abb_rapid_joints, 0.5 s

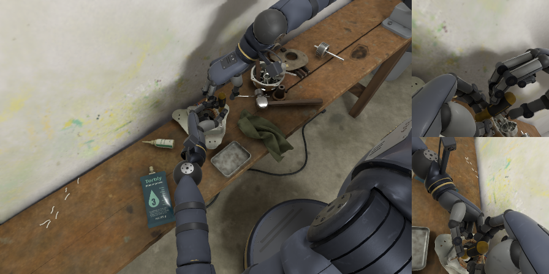R joints 98 22 -106 105 76 -43 30, 488 58 193, 0 -1 -100, 50 87 -1, 33, tips 15 23 125, 24 70 125, 7 71 126, -10 41 66, -22 39 59. L joints 11 41 -35 103 126 -19 0, 493 68 149, -3 -100 -8, -100 3 0, 14, tips 15 -30 124, 24 -59 126, 6 -59 125, -10 -42 56, -22 -42 51. Torso joints 625. Base. Camera 137 405 783, 41 -33 -85, -66 -75 -3
T_ROB_R: MoveAbsJ [97.9,22.3,-105.8,104.6,75.6,-42.6,30.5], vmax, fine, tool0;
T_ROB_R: g_MoveTo 33.1;
T_ROB_R: Set_thumb [14.9,22.6,124.5];
T_ROB_R: Set_index [23.9,70.4,125.2];
T_ROB_R: Set_middle [6.7,70.9,125.5];
T_ROB_R: Set_ring [-10.2,40.6,65.9];
T_ROB_R: Set_little [-21.7,38.9,59.4];
T_ROB_L: MoveAbsJ [10.9,41.2,-35.3,103.5,126.0,-19.4,0.0], vmax, fine, tool0;
T_ROB_L: g_MoveTo 14.1;
T_ROB_L: Set_thumb [15.1,-30.3,124.3];
T_ROB_L: Set_index [23.6,-59.3,125.5];
T_ROB_L: Set_middle [6.0,-59.4,125.2];
T_ROB_L: Set_ring [-10.0,-42.3,56.3];
T_ROB_L: Set_little [-22.1,-41.8,50.5];
Set_torso [625.0];
Set_base [0.0,0.0,0.0];

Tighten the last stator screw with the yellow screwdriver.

T_ROB_R: MoveAbsJ [83.2,19.9,-86.9,86.9,106.0,-60.3,-39.7], vmax, fine, tool0;
T_ROB_R: g_MoveTo 33.2;
T_ROB_R: Set_thumb [15.0,22.5,124.6];
T_ROB_R: Set_ring [-10.2,40.7,65.6];
T_ROB_R: Set_little [-21.0,39.0,58.9];
T_ROB_L: MoveAbsJ [10.9,41.2,-35.3,103.5,125.9,-19.5,0.1], vmax, fine, tool0;
T_ROB_L: g_MoveTo 0.3;
T_ROB_L: Set_thumb [16.3,-41.4,121.4];
T_ROB_L: Set_index [22.8,-53.9,123.3];
T_ROB_L: Set_middle [5.6,-52.9,122.4];
T_ROB_L: Set_ring [-10.1,-41.6,56.6];
T_ROB_L: Set_little [-21.6,-41.5,51.3];
Set_base [0.0,0.1,0.0];
